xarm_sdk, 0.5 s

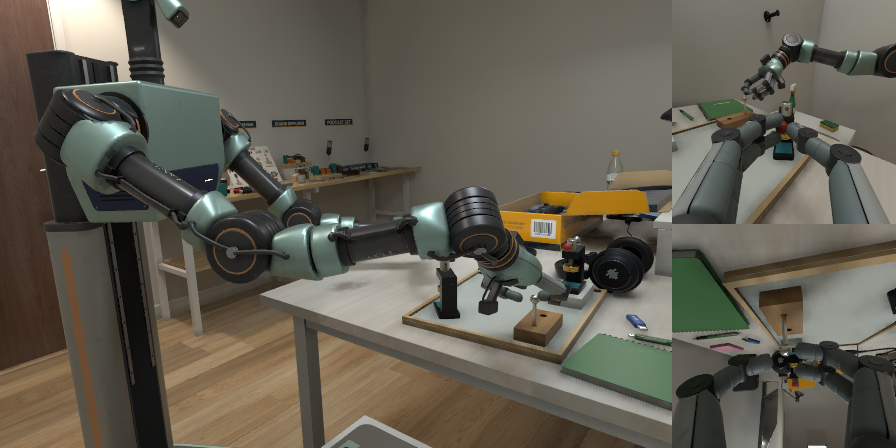R 763 -134 838, 46 61 -64, -79 61 0, 21, tips 0 -20 129, 12 19 130, -12 19 130. L 624 75 853, 14 -99 0, -99 -14 0, 4, tips 0 11 145, 12 -9 147, -12 -10 146. Base. Camera 587 -872 1108, -18 96 -19, 98 18 -6
right.set_servo_cartesian([763.0, -134.4, 838.0, 179.7, 49.9, -127.6])
right.set_gripper_position(145)
right.move_thumb(0.0, -20.1, 129.4)
right.move_index(11.5, 18.5, 130.1)
right.move_middle(-11.5, 18.5, 130.1)
left.set_servo_cartesian([624.4, 75.0, 853.1, 137.5, -89.7, -39.4])
left.set_gripper_position(27)
left.move_thumb(0.0, 11.4, 145.4)
left.move_index(11.5, -9.4, 147.0)
left.move_middle(-11.5, -10.2, 146.4)
base.move(0.0, 0.0, 0.0)

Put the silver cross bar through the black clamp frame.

right.set_servo_cartesian([772.9, -122.0, 823.0, 179.9, 49.9, -127.5])
right.set_gripper_position(147)
right.move_thumb(0.0, -20.5, 129.2)
right.move_index(11.5, 18.8, 130.2)
right.move_middle(-11.5, 18.8, 130.2)
left.set_servo_cartesian([624.3, 75.1, 852.9, 137.0, -89.7, -38.9])
left.set_gripper_position(4)
left.move_thumb(0.0, 9.2, 144.7)
left.move_index(11.5, -7.0, 146.3)
left.move_middle(-11.5, -8.6, 145.9)
